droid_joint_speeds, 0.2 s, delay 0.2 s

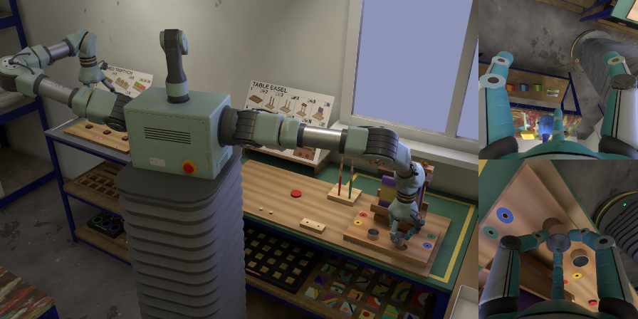R joints 51 95 -97 80 -91 55 49, 216 -686 89, -2 0 -100, -10 99 0, 34, tips 0 -25 146, 23 13 146, -21 12 146. L joints 37 113 -19 126 -102 117 -75, 243 458 441, 0 0 -100, 48 -88 0, 142, tips 0 82 147, 71 -41 147, -71 -41 147. Torso joints 469. Base. Camera -1136 -600 1131, 81 29 -50, 32 -95 -3

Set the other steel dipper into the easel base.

[0.00, 0.00, 0.00, -0.01, 0.01, 0.00, -0.01, 0.86, 0.000, 0.000, 0.000, 0.000, 0.000, 0.000, 0.000, 0.000, 0.000, -0.01, 0.00, 0.01, 0.00, 0.00, 0.00, 0.00, 0.00, 0.000, 0.000, 0.000, 0.000, 0.000, 0.000, 0.000, 0.000, 0.000, 0.000, 0.000, 0.000, 0.00]
